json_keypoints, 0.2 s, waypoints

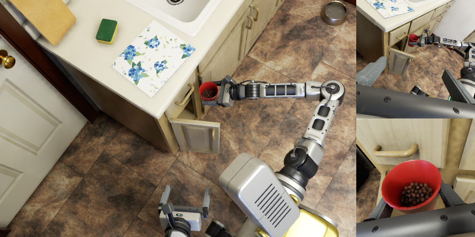R 509 -325 723, 82 35 -46, 39 -92 0, 74. L 299 89 1086, 35 -76 -55, -87 -48 12, 110. Camera 144 170 2225, 25 -21 -94, -82 -56 -10
{"right": {"points": [410.6, -367.0, 778.3, 490.0, -281.6, 723.4, 527.1, -368.4, 723.1]}, "left": {"points": [257.3, 180.0, 1151.4, 243.0, 57.3, 1093.4, 355.8, 120.1, 1078.4]}}

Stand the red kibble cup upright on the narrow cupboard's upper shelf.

{"right": {"points": [410.2, -366.4, 758.1, 490.8, -282.8, 703.3, 526.3, -367.2, 703.2]}, "left": {"points": [257.3, 180.0, 1131.4, 243.0, 57.3, 1073.4, 355.8, 120.2, 1058.4]}}
